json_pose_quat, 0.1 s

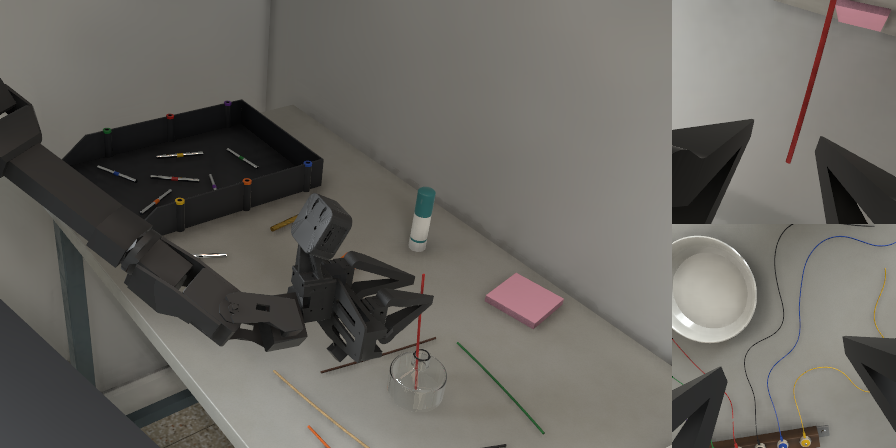R 314 -725 209, -4 4 -100, 8 100 4, 66. L 452 -120 155, 92 -38 -9, 37 93 -6, 36. Camera -118 -470 665, 65 52 -55, 67 -73 9
{"right": {"position": [0.314, -0.725, 0.209], "rotation": [0.019, -0.041, -0.999, -0.020], "gripper": 0.066}, "left": {"position": [0.452, -0.120, 0.155], "rotation": [0.660, 0.121, 0.727, -0.148], "gripper": 0.036}}

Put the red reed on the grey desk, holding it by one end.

{"right": {"rotation": [0.019, -0.041, -0.999, -0.021]}, "left": {"position": [0.461, -0.119, 0.152], "rotation": [0.659, 0.125, 0.728, -0.143], "gripper": 0.023}}
